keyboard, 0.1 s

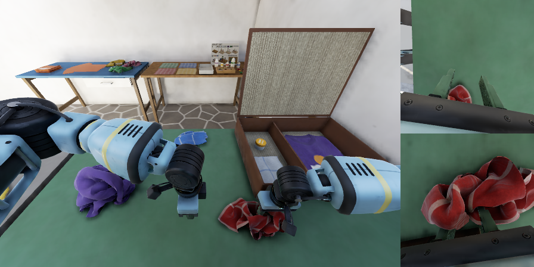R 245 542 177, -1 100 -1, -100 -1 -1, 41. L -29 445 166, 0 100 0, -2 0 100, 50. Base. Head 0 41. Camera 1376, 0 66 75, 100 0 0

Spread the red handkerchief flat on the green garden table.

R> d3 r5 w1 z9
